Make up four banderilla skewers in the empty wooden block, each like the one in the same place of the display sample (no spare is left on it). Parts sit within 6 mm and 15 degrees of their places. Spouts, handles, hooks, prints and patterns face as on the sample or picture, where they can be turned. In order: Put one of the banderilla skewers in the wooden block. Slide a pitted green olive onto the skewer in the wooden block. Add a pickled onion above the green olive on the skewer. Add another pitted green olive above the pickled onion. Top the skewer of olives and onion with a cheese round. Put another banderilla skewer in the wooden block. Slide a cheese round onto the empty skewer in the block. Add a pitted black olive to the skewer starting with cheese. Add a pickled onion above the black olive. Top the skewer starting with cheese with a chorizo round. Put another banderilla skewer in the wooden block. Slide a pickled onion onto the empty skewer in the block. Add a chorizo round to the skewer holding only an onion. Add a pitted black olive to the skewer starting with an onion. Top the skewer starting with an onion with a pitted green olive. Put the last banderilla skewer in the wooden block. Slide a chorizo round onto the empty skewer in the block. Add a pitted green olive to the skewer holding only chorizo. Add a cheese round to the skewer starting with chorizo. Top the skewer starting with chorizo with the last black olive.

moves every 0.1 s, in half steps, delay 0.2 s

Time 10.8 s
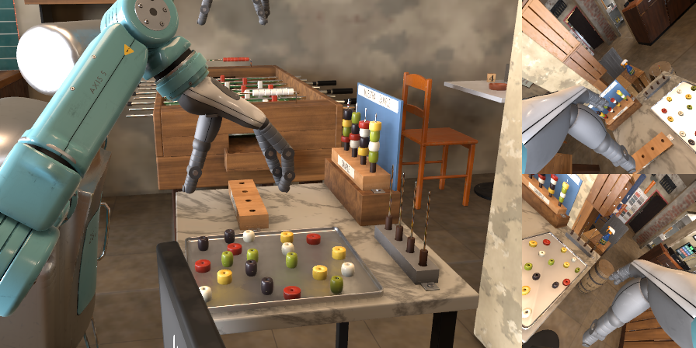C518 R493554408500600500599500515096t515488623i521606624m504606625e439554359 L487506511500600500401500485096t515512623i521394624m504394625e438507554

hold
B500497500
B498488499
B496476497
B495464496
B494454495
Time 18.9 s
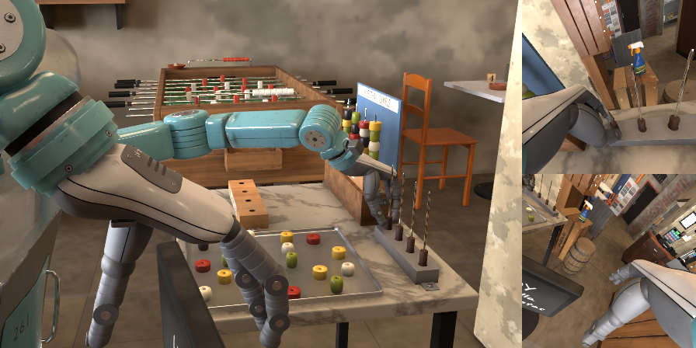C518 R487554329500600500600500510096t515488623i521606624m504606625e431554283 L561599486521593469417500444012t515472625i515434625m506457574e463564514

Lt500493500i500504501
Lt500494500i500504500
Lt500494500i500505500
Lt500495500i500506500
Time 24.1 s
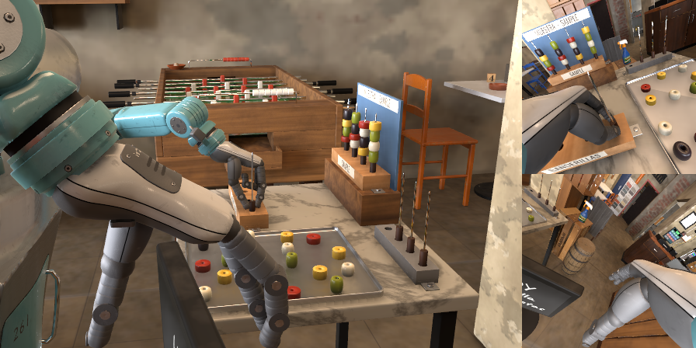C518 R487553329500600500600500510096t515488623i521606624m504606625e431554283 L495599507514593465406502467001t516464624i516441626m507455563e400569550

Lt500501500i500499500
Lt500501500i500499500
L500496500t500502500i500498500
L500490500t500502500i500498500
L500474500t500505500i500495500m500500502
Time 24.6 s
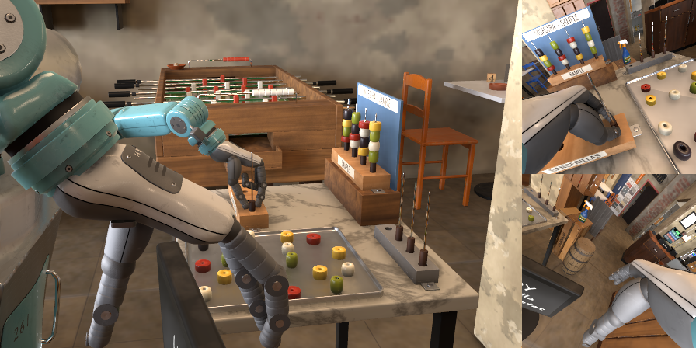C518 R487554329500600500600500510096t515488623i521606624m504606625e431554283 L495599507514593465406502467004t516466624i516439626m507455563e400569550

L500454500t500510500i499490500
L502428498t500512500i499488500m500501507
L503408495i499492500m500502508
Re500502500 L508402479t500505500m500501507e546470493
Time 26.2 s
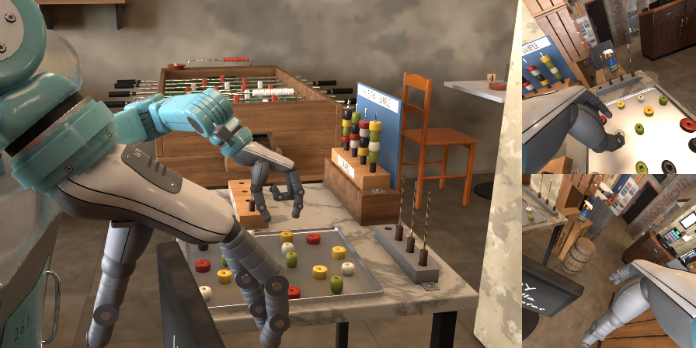C518 R487554329500600500600500510096t515488623i521606624m504606625e431554283 L511594464512593465406500467024t515480624i515426626m507457574e443561535

L504514491
hold
hold
L500500500
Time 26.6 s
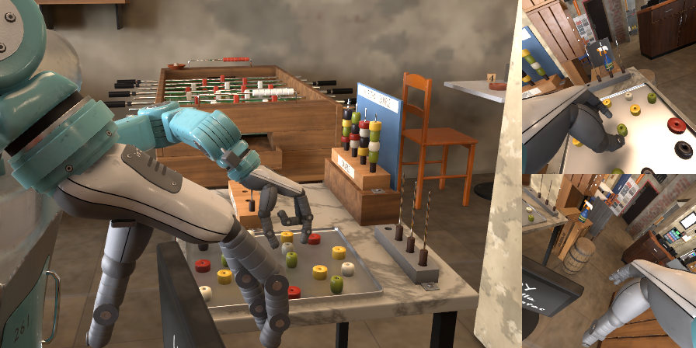C518 R487553329500600500600500510096t515488623i521606624m504606625e431554283 L512598461512593465406500467024t515480624i515426626m507457574e446563533

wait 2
L503508495t500495500i500506500
L505518487
L505526485t500495500i500507500
L504528489t500496500i500507500
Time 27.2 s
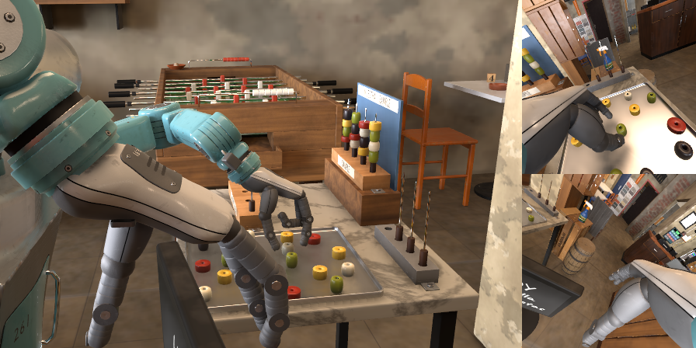C518 R487554329500600500600500510096t515488623i521606624m504606625e431554283 L513600460512593465406500467018t516477624i515430626m507457574e447564532

L503524495t499496500i500507500
L500518498t499496500i500507500
Lt500495500i501507500
Lt500495500i501507500
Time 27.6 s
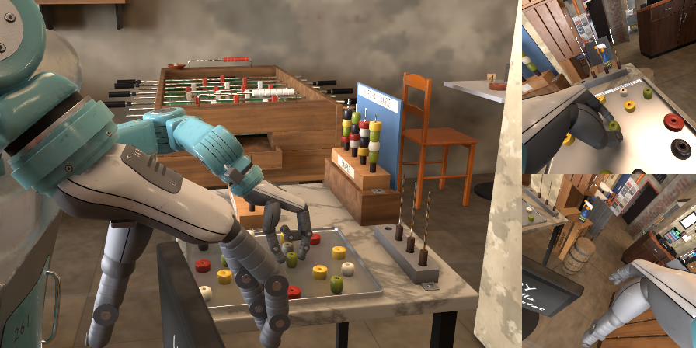C518 R487554329500600500600500510096t515488623i521606624m504606625e431554283 L513605458512593465406500467010t515472624i515438626m507457574e448566531

Lt501497499i501505498
Lt500493498i501509497m500500498
Lt501487496i502513495m500500497
Lt501486496m500500497
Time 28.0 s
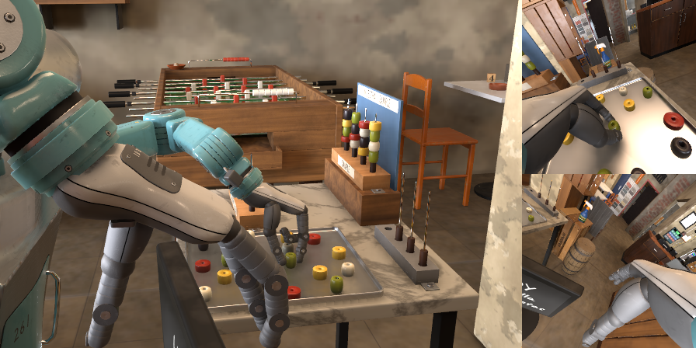C518 R487554329500600500600500510096t515488623i521606624m504606625e431554283 L513605458512593465406500467007t515471625i516442626m507457574e448566531

Lt501485496i502514495m500500497
Lt501486496m500500497
Lm500500497
Lm500500497
hold
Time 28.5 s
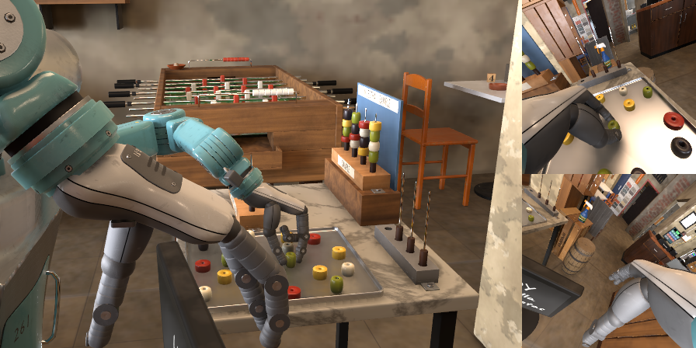C518 R487554329500600500600500510096t515488623i521606624m504606625e431554283 L513605458512593465406500467005t515470624i516442626m507457569e448566531

L500488502m500500497
L497466505e493478503
L492442521m500500497e479468514
L485426544
L478420563
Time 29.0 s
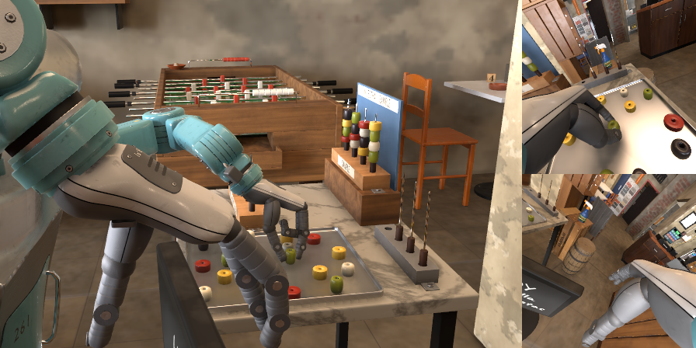C518 R487553329500600500600500510096t515488623i521606624m504606625e431554283 L513599460512593465406500467005t515470624i516442626m507456565e447562532

L474418574m500499498
L471420578
L468424581
L468430583
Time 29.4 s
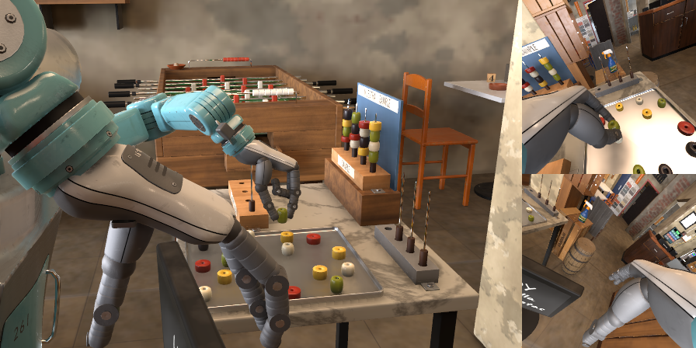C518 R487554329500600500600500510096t515488623i521606624m504606625e431554283 L508584472513593465406500467006t515470624i516442626m507456563e435558539

L467434589
L466442593
L466450595
L468462591500500500500
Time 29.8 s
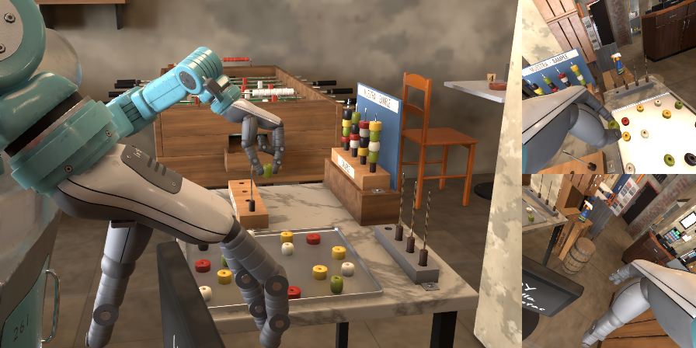C518 R487554329500600500600500510096t515488623i521606624m504606625e431554283 L501568493512593465406500467006t515470624i516442626m507455563e422558545

L473474580
L480490557
L490500529
hold
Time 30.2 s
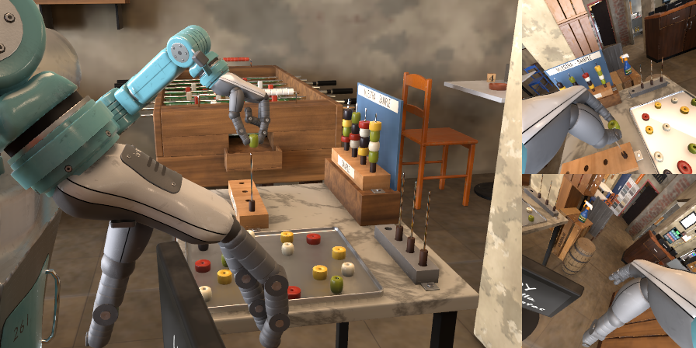C518 R487553329500600500600500510096t515488623i521606624m504606625e431554283 L495562509513593464406500467006t515470624i516442626m507455563e413560547

hold
L500502498
hold
hold
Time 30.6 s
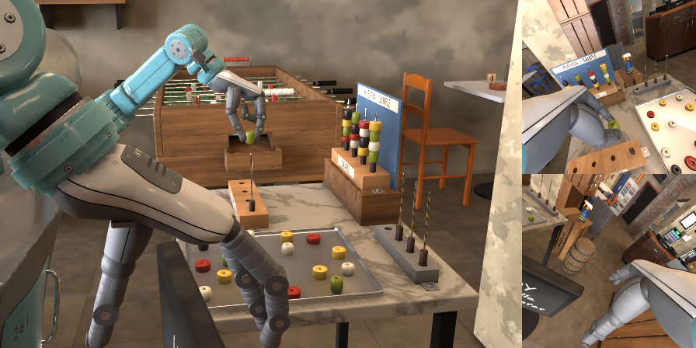C518 R487554329500600500600500510096t515488623i521606624m504606625e431554283 L495563510512593465406500467006t515470624i516442626m507455563e413560548

L502506488
L504512480e500496498
L504516482
L502516492
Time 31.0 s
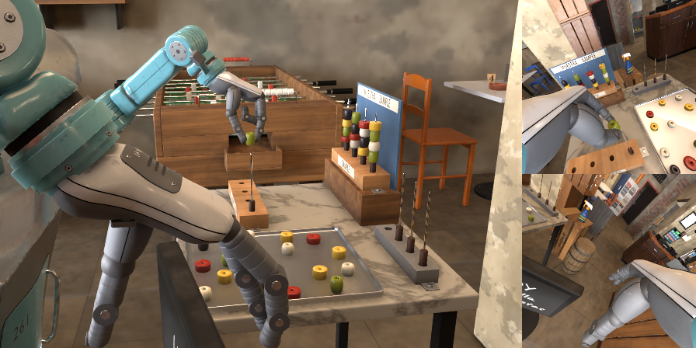C518 R487553329500600500600500510096t515488623i521606624m504606625e431553283 L495564508512593465406500467006t515470624i516442626m507455563e413560548

L500520498
L502518500
L500522500
L500532500
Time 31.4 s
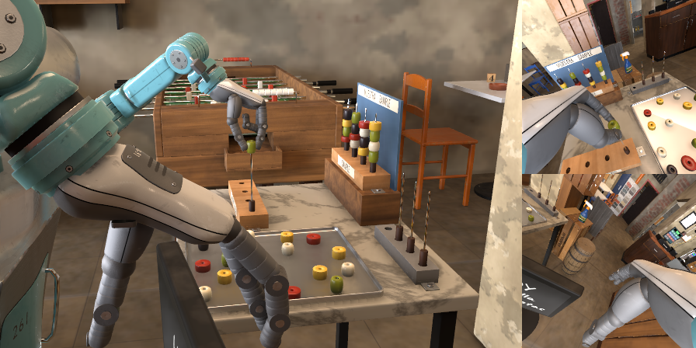C518 R487554329500600500600500510096t515488623i521606624m504606625e431553283 L496568507513593465406500467006t515470624i516442626m507455563e412561548

L500548500
L500564502
L500570502
L500572500
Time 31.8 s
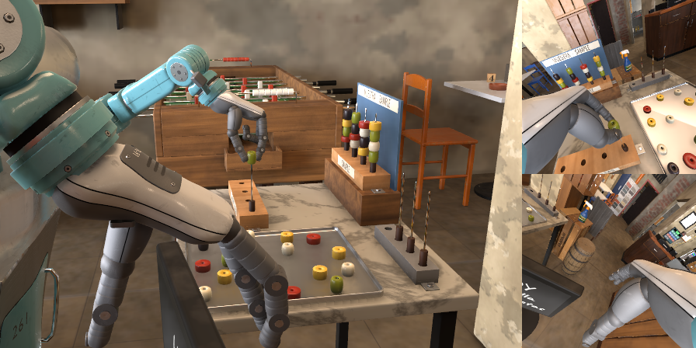C518 R487554329500600500600500510096t515488623i521606624m504606625e431553283 L495578507513593465406500467006t516470624i516442626m507455563e408564549

L500570500
L500564500
L500550500
L500534500
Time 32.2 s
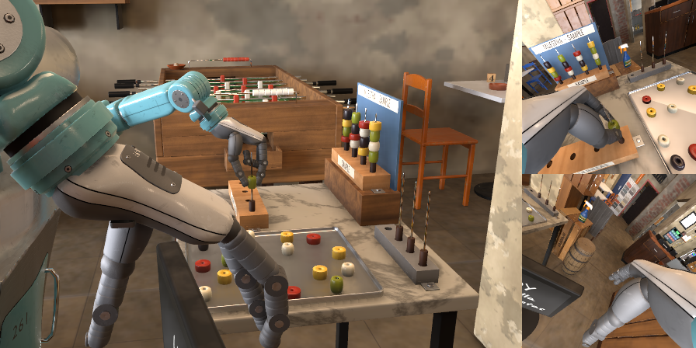C518 R487554329500600500600500510096t515488623i521606624m504606625e431553283 L496589507513593465406500467006t516470624i516442626m507455563e404566549

L500520500
hold
hold
L500502500t500490498i502510497
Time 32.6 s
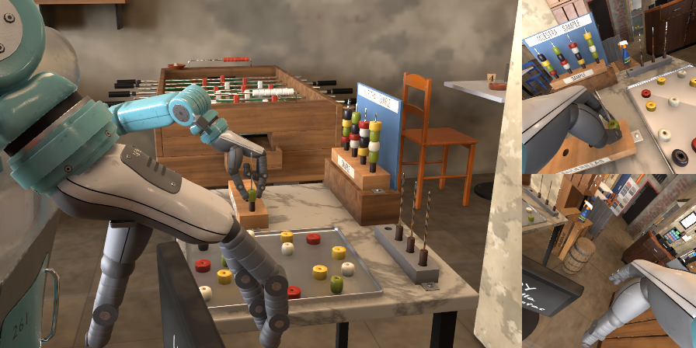C518 R487553329500600500600500510096t515488623i521606624m504606625e431553283 L495593507513593465406500467006t516470624i516442626m507455563e403567549

Lt500497499i501503499
Lt500501500i500499500
L502500500t500501500
L502498500t500501500i499499500
L500492500t500502500i499498500
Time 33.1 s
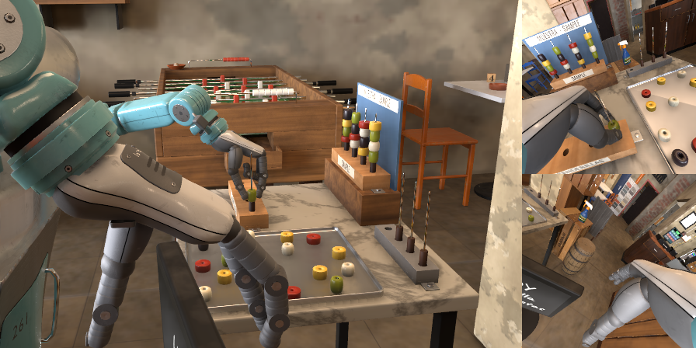C518 R487554329500600500600500510096t515488623i521606624m504606625e431553283 L495593507513593465406500467008t516471624i516441626m507455562e403567549

L500476500t500505500i499493500m500500502
L500456498t500511500i500486499
L503432497t500510500i500487500m500500505
L504416491t500505500m499502508
